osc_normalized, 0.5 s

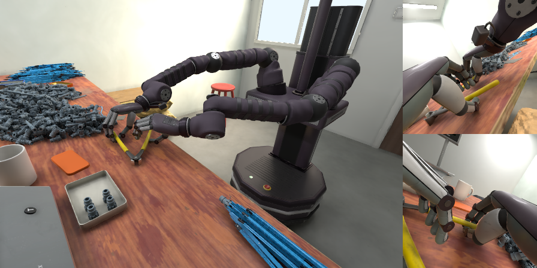R 960 -178 16, 55 18 -81, 83 -10 55, 0, tips 14 39 138, 21 47 140, 4 46 139, -13 42 136, -28 45 120. L 873 -112 22, 37 -59 -72, -56 48 -68, 29, tips 16 -25 138, 21 -68 141, 4 -68 140, -12 -69 136, -27 -71 121. Camera 1142 476 391, -58 -65 -49, -76 65 3

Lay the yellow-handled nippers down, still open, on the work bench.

[0.028, -0.007, 0.005, 0.001, 0.001, -0.014, 1.00, 0.000, 0.000, 0.000, 0.000, 0.000, 0.000, 0.000, 0.000, 0.000, 0.000, 0.000, 0.000, 0.000, 0.000, 0.000, -0.012, 0.009, 0.030, 0.000, 0.000, 0.000, -0.04, -0.004, 0.042, -0.005, 0.000, 0.000, 0.000, 0.000, 0.000, 0.000, 0.000, 0.000, 0.000, 0.000, 0.000, 0.000]
